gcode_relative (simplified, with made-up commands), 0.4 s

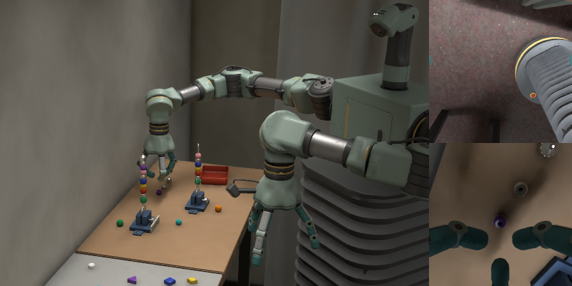R 403 -558 55, 0 0 -100, -71 70 0, 27, tips 0 -22 132, 19 10 132, -19 11 132. L 495 170 202, 0 0 -100, 0 -100 0, 142, tips 0 82 147, 71 -41 147, -71 -41 147. Base. Camera 1225 1135 844, -49 -81 -34, -86 51 2

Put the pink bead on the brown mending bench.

T1 G91 G1 X-11.8 Y23.9 Z82.5 A0.0 B0.0 C0.0 S27.5
T1 M100 (middle) 0.8 0.0 1.3
